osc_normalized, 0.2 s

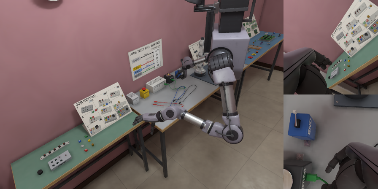R 359 -534 81, 76 19 -62, -52 -39 -76, 12, tips 15 27 125, 22 65 126, 5 43 74, -11 40 66, -27 38 60. L 442 383 263, 43 27 -86, -89 26 -37, 96, tips 15 12 123, 26 -105 124, 5 -106 125, -16 -106 122, -40 -102 103. Base. Camera 137 1109 1067, 30 -76 -58, -95 -28 -12

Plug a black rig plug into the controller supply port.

[-0.080, 0.065, 0.042, -0.102, 0.036, 0.198, 0.72, 0.000, 0.000, 0.000, 0.000, 0.000, 0.000, 0.000, 0.000, 0.000, 0.000, 0.000, 0.000, 0.000, 0.000, 0.000, 0.000, 0.000, 0.000, 0.000, 0.000, 0.000, -1.00, 0.000, 0.000, 0.000, 0.000, 0.000, 0.000, 0.000, 0.000, 0.000, 0.000, 0.000, 0.000, 0.000, 0.000, 0.000, 0.000, 0.000, 0.000]
